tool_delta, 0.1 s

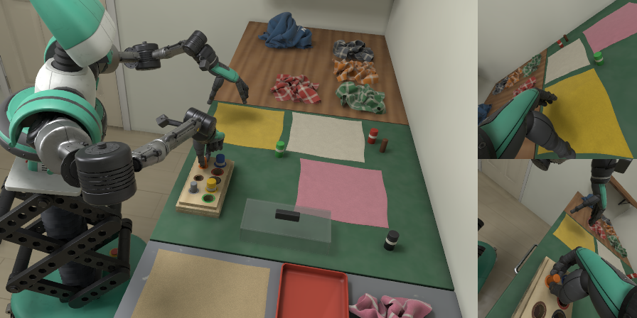R -67 747 975, -1 100 0, 17 0 99, 10, tips 15 33 124, 24 57 126, 6 58 125, -10 42 56, -22 42 51. L -5 705 1248, 0 100 0, -99 0 -16, 96, tips 15 12 123, 21 -106 124, 4 -106 125, -13 -107 122, -28 -104 102. Base. Camera 1643, 3 60 80, 100 -5 0

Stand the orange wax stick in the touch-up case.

R500500500500500500490t499500500i500499500m500499500r500499501l500500500
